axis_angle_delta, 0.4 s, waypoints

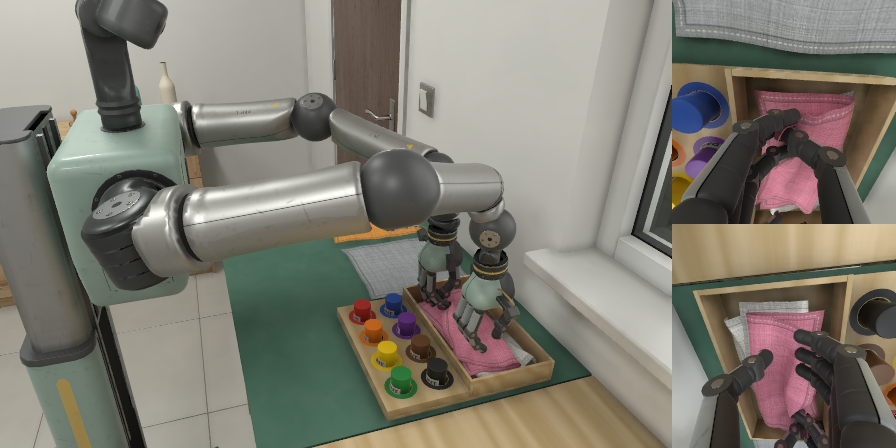R 646 -211 72, 8 0 -100, -100 0 -8, 24, tips 0 -22 145, 23 20 147, 0 20 147, -23 20 147. L 627 -46 49, 2 0 -100, 100 -1 2, 0, tips 0 3 144, 23 8 143, 0 -12 149, -23 7 143. Base. Camera 175 -890 721, 23 86 -46, 96 -27 -2

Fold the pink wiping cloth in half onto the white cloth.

right position: 0.0 0.0 0.0; gripper: 2.4; thumb: 0.0 0.0 0.0; index: 0.0 0.1 0.0; middle: 0.0 0.0 0.0; ring: 0.0 0.0 0.0
left position: -0.4 -0.2 0.0; rotation: 0.04 1.00 0.01 1.0; thumb: 0.0 -1.3 -0.7; index: 0.0 0.0 0.0; middle: 0.0 1.7 -0.7
base: 0.0 0.0 0.0
